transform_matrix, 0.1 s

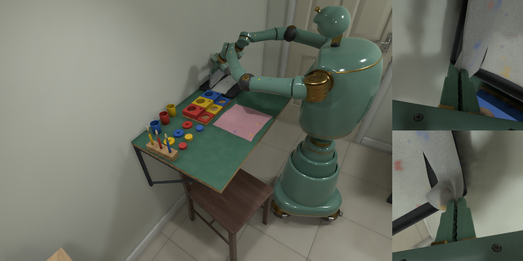R 716 -99 1087, 59 0 -81, 81 1 59, 2. L 718 94 1090, 59 0 -80, -80 0 -59, 2. Base. Camera -110 1219 1782, 52 -55 -65, -79 -61 -12
right matrix: -0.006 0.808 0.590 0.716 1.000 0.008 -0.001 -0.099 -0.006 0.590 -0.808 1.087; gripper: 0.002
left matrix: -0.001 -0.805 0.593 0.718 -1.000 0.000 -0.002 0.094 0.002 -0.593 -0.805 1.090; gripper: 0.002
base: 0.000 0.000 0.000

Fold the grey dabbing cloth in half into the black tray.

right matrix: -0.006 0.807 0.591 0.716 1.000 0.008 0.000 -0.099 -0.005 0.591 -0.807 1.087; gripper: 0.000
left matrix: -0.001 -0.804 0.594 0.718 -1.000 0.000 -0.001 0.094 0.001 -0.594 -0.804 1.090; gripper: 0.000
